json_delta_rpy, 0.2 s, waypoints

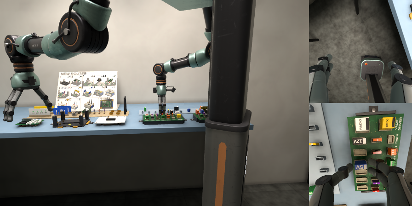R 306 -355 55, -2 0 -100, -54 84 1, 33, tips 0 -26 145, 12 25 147, -12 25 147. L 545 238 155, 0 0 -100, 0 -100 0, 126, tips 0 75 145, 12 -74 147, -12 -74 147. Base. Camera -186 606 334, 48 -85 -21, -87 -49 -1

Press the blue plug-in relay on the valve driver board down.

{"right": {"position": {"x": -0.8, "y": 0.3, "z": 11.1}, "rotation": {"roll": -0.4, "pitch": -0.9, "yaw": 0.0}, "index": {"index_x": 0.0, "index_y": 0.2, "index_z": -0.1}, "middle": {"middle_x": 0.0, "middle_y": -0.2, "middle_z": -0.1}}, "left": {"position": {"x": -0.1, "y": 0.1, "z": 0.0}}, "base": {"forward": 0.0, "left": 0.1, "turn_left": 0.0}}
